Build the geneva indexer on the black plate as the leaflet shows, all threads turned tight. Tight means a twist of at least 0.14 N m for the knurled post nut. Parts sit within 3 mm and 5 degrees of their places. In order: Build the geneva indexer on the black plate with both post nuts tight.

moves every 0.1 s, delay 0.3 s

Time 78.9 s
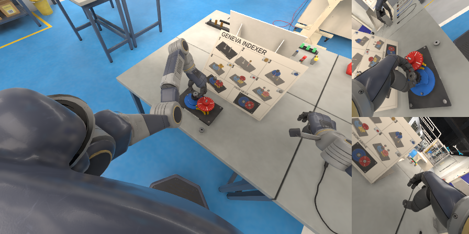C560 R626627315523594527539466586044t515518624i524576625m506576625r490540566l478539560e623556208 L522640369500600500421500561020t514471624i523436625m506436625r490457556l478458551e487596317

hold
Lt500489497i499505499m500504499
Lt500496499i500502499m500502499
L499499499500499500500t500501500i500499500m500499500
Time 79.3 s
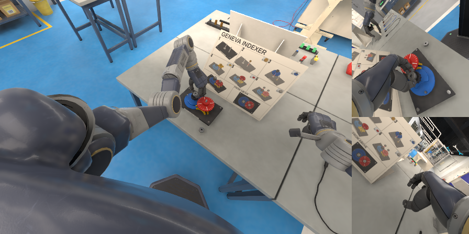C560 R626627315523594527539466586044t515518624i524576625m506576625r490540566l478539560e623556208 L522640369500600500430500571021t514471624i523435625m506436625r490457556l478458551e487594319

L499499499500496500500t500502500i500498500m500498500
L499499499500490500500t500503500i500497500m500497500
L499499499500476500500t500503500i500496500m500496500
L499499499500463500500i500498500m500497500
L499499499500455500500r500500501l500500501e507527464
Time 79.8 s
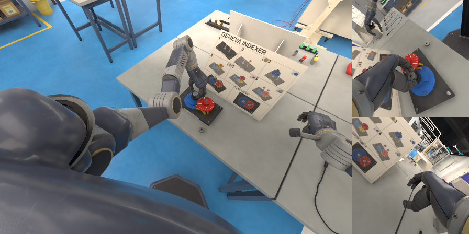C560 R626627315523594527539466586044t515518624i524576625m506576625r490540566l478539560e623556208 L522640369500600500425500566026t514474624i524433625m506434625r490457556l478458551e487596317

L499500499500450500500m500499500r500501502l501502503
L498500499500449500500i500499500r500502506l501503504
L498500500501449500500t501501500r500501504l500501504
L499500500500449500500l500501503e502516458
